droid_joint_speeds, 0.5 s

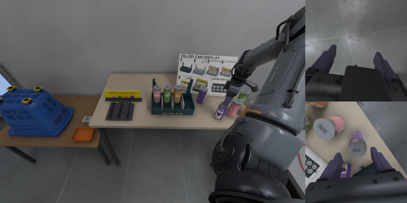R joints 22 134 -101 92 -18 39 83, -38 -767 965, 1 0 -100, 20 98 0, 68. L joints 28 -5 -9 68 0 -96 9, 584 153 746, 0 0 -100, 0 -100 0, 94. Torso joints 386. Base. Head -70 45. Camera 187 -77 1522, 24 -67 -71, -94 -34 0

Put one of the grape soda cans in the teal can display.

[0.00, -0.01, 0.00, 0.01, 0.00, -0.02, 0.00, 0.28, 0.00, 0.00, 0.00, 0.00, 0.00, 0.00, 0.00, 0.00, 0.000, 0.000, 0.000, 0.000, 0.00, 0.00]
